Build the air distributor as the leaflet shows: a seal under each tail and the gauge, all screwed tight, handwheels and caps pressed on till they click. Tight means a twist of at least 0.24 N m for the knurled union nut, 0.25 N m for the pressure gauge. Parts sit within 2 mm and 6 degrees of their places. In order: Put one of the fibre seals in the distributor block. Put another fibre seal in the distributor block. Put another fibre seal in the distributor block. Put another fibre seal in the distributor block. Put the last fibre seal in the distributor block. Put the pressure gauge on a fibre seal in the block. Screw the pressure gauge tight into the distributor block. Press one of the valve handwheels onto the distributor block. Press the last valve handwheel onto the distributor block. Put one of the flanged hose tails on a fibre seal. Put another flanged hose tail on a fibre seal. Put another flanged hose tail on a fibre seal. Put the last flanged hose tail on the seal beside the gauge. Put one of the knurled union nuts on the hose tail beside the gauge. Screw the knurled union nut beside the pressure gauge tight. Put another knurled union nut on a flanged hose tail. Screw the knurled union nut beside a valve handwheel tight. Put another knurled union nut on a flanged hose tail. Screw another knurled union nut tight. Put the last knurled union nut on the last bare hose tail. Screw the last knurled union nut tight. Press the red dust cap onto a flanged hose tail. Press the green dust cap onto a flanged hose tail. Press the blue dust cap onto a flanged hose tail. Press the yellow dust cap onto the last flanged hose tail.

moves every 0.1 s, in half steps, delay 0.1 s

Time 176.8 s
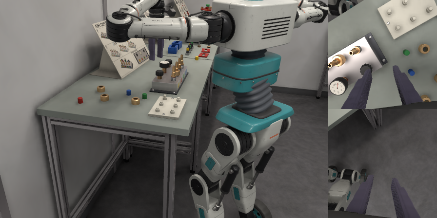C526 R624599670500600500580500560040e692554648 L492598571500600500445500417047e464552505

L500502500500500500500 B500500562
B500500554
L502500501 B500500543
B500500529
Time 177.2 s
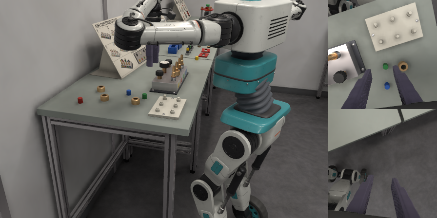C526 R600599673500600500567500574040e671554665 L490598551500600500463500407047e475553481

R502500501 B500500515
R504500501 L499498502
hold
hold
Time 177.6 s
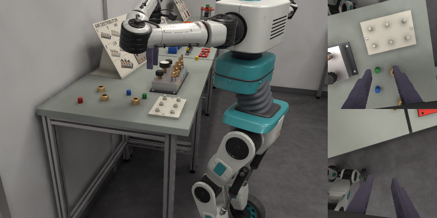C526 R593599674500600500563500578040e664554669 L490598545500600500468500405047e479552474

hold
L498502499500498500507
L488518497500488500500
L477538494500476500500
